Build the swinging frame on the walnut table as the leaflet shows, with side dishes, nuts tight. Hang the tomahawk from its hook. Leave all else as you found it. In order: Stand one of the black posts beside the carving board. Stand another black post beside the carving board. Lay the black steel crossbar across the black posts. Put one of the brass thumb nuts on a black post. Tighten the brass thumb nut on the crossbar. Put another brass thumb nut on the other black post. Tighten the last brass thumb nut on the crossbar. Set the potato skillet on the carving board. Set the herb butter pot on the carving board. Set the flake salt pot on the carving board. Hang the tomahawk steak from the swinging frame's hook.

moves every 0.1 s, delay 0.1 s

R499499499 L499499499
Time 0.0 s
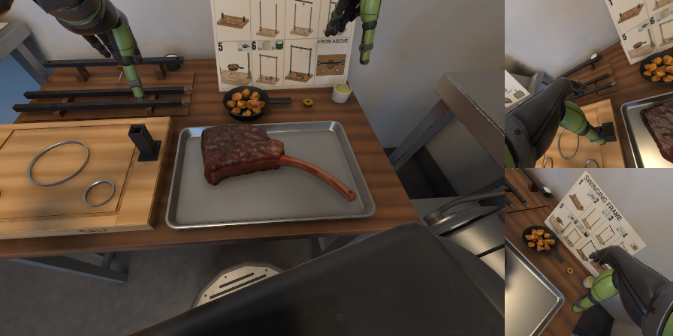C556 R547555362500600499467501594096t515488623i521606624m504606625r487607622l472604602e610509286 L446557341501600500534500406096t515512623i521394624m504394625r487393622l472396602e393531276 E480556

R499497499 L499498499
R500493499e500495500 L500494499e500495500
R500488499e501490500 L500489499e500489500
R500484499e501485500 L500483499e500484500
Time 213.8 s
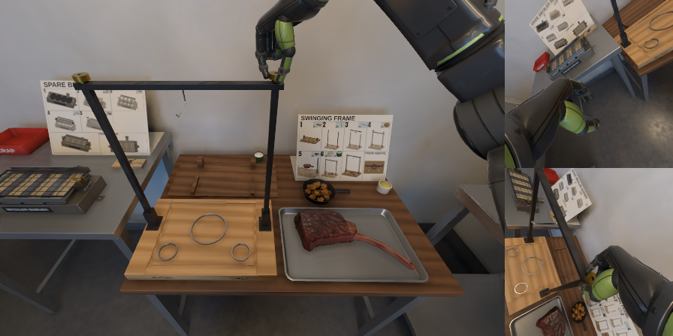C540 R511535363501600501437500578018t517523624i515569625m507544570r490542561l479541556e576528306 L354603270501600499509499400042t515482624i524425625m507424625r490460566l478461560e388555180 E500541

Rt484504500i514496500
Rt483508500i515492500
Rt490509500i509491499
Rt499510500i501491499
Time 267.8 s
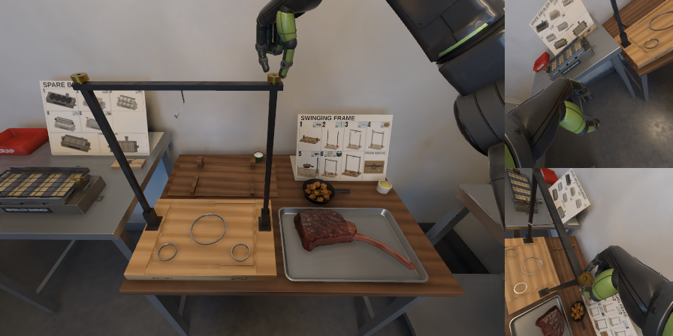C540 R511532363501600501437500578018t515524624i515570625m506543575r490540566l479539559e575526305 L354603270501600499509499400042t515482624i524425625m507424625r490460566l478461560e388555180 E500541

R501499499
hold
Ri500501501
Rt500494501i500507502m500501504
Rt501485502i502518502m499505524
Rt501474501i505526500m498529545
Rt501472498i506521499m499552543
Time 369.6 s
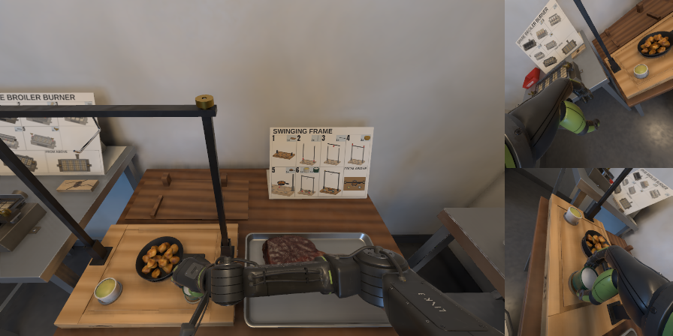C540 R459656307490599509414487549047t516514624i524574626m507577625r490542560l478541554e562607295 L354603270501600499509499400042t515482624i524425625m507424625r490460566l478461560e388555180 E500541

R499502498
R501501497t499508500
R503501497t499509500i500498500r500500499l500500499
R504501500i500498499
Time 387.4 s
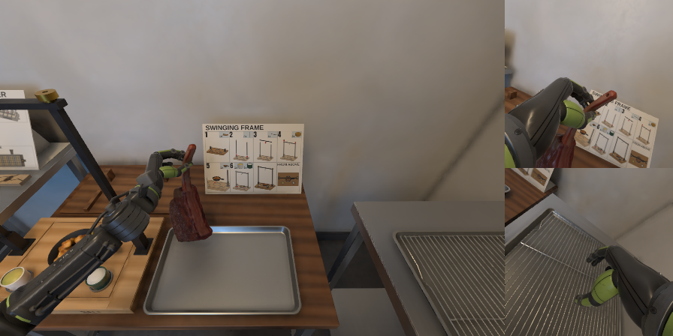C540 R644602268499600499510501599075t515502624i524592625m506592626r490541566l478539559e609544178 L451593366558532575566537434007t514464624i524442625m505442624r490457556l478459551e392610259 E500541

L484492483508484495500
L486493482508483496500e525526482
L488493481509482496500e528525483
L490491479509483497500e530523484
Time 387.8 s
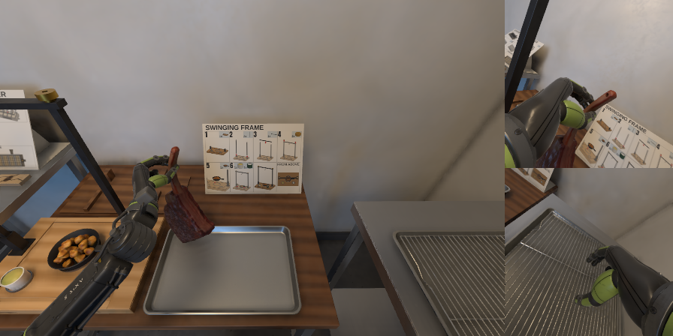C540 R644602268499600499510501599075t515502624i524592625m506592626r490541566l478539559e609544178 L442591359536518591583538460008t514464624i524442625m505442624r490457556l478459551e402621250 E500541

L493483479509484498500e530519490
L496473480508485498500e528514500
L506460483506488499500e527509515
L517452485503492500500e531506529
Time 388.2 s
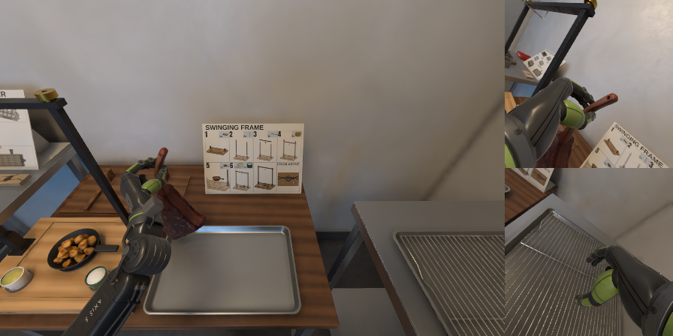C540 R644602268499600499510501599075t515502624i524592625m506592626r490541566l478539559e609544178 L442580352517510598590539480007t512465624i523444625m505441625r490457556l478459551e414627249 E500541

L529454482501493500500t508466483e541506533
L537463477501492500500e549505531
L542471472501491500500e542500533
L540477471501492500500e529492535
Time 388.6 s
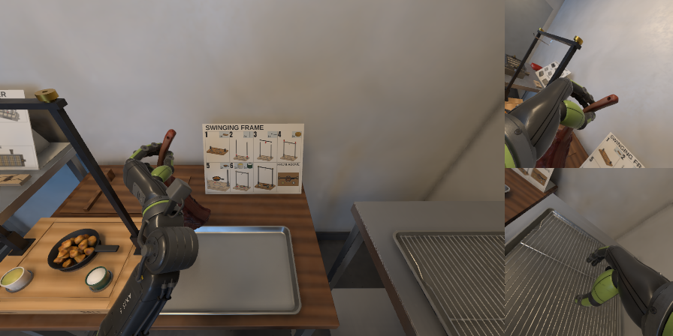C540 R644602268499600499510501599075t515502624i524592625m506592626r490541566l478539559e609544178 L454567343506510599592538490007t513465624i523443625m505442624r490457556l478459551e432629262 E500541

L524485481e515492524
L508493493e505497509
Lt507465483m501511495e500500502
hold
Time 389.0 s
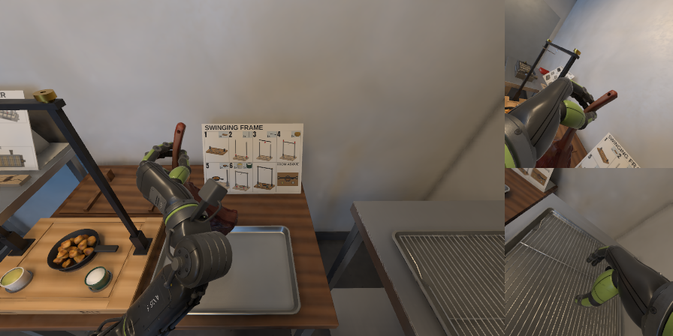C540 R643602268499600499510501599075t515502624i524592625m506592626r490541566l478539559e609544178 L460564338503509600592538494008t515465624i523443625m506443624r490457556l478459551e436627268 E500541

B500501501
B497507508
B493520522
B488533538
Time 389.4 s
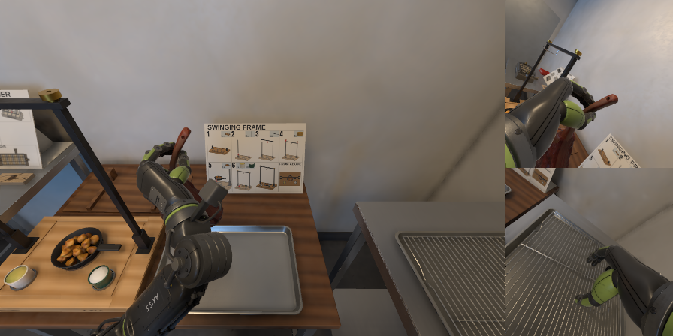C541 R643603268499600499510501599075t515502624i524592625m506592626r490541566l478539559e606544178 L460564338503509600592539494008t513465624i524444625m507442625r490457556l478459551e433627267 E500541

B483544551
B479552560
B477556564
Lt504465482m499508495 B478554563
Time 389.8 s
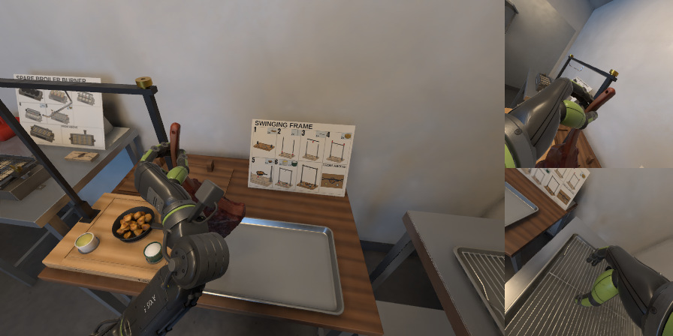C541 R643601268500600499510501599075t515502624i524592625m506592626r490541566l478539559e608544177 L460565338503509600592538494008t516466624i523442625m507444624r490457556l478459551e435627267 E500541

B480549558
B484541548
Lt511466483m499515493 B489529533
Lm499517492 B495515517
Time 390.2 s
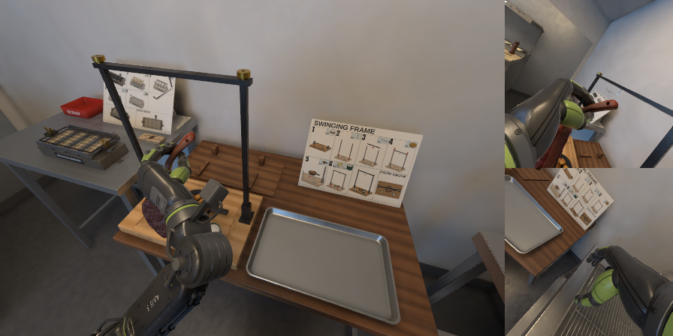C540 R644601268500600499510501599075t515502624i524592625m506592626r490541566l478539559e611544179 L461564339503509600592538494007t508463623i523445624m507438625r490457556l478459551e438627268 E500541

hold
Lt515467484
hold
hold
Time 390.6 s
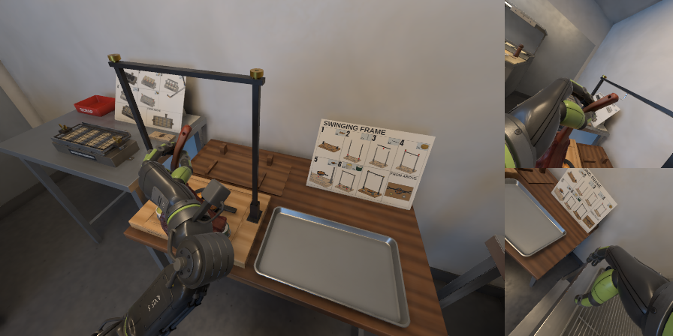C541 R643603268499600499510501599075t515502624i524592625m506592626r490541566l478539559e608544178 L461564338503509600592539494008t516465624i524442625m507443624r490457556l478459551e435627268 E500541

Li496519492m498510495
hold
Lt505463481m499507496
hold
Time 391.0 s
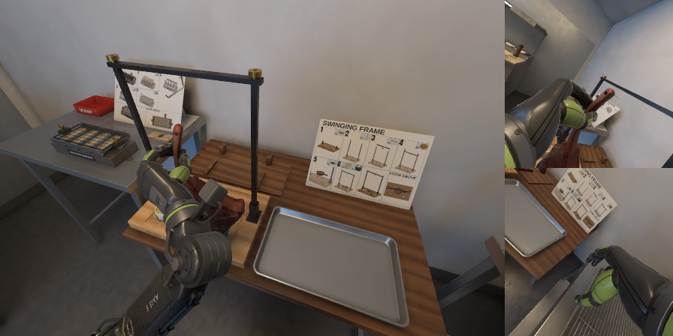C540 R643602268500600499510501599075t515502624i524592625m506592626r490541566l478539559e609544178 L460564339503509600592539494008t513466624i520443625m506443624r490457556l478459551e436627268 E500541

Lt509464482i500516493m500510495
L500497499
L491497509500502500500t514465482m499514493e484495506
L479498525500506500500e466490508
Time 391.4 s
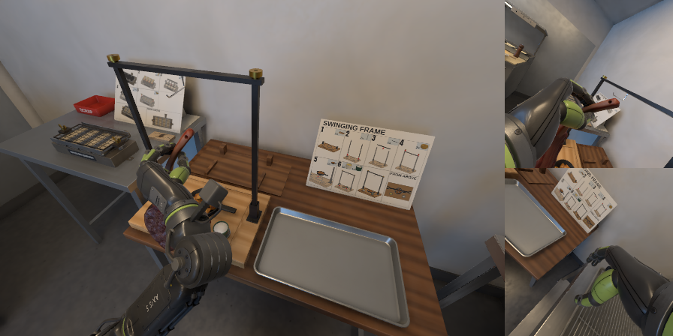C540 R644602268499600499510501599075t515502624i524592625m506592626r490541566l478539559e609544179 L459565340504509600592539493007t511465624i523444625m507441624r490457556l478459551e433626269 E500541

L469496536500509500500e457487506
L465494539500509500500i497518492m498511495e458486504
L465492537500509501500e460483503
L467492535500509501500t506464482m499507497e462482502
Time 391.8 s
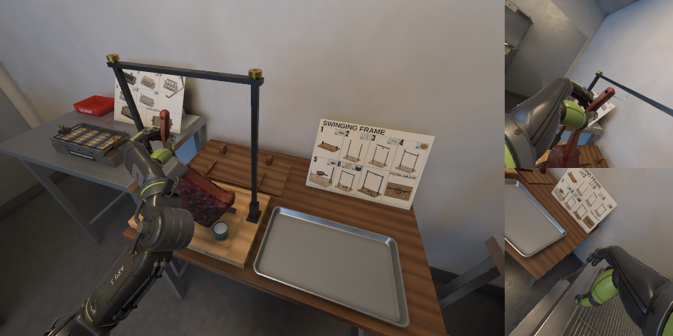C541 R643602268499600499510501599075t515502624i524592625m506592626r490541566l478539559e609544178 L447564356517510598590539480008t517466624i526443625m505445623r490457556l478459551e415620270 E500541

L473492527500508501500e469484501
L480493518500506501500e479487501
L489493509t511464482i494515493m500512495e488492502
L497494502500501500500t513464481m499514493
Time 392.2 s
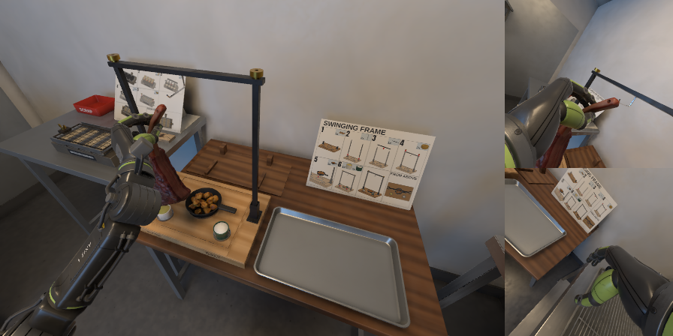C541 R644602268499600499510501599075t515502624i524592625m506592626r490541566l478539559e610544178 L439562366526511596587540472007t511465624i525445625m506440625r490457556l478459551e406615270 E500541

hold
hold
L500496498t513464481m500512494
Lt511464481m500509496
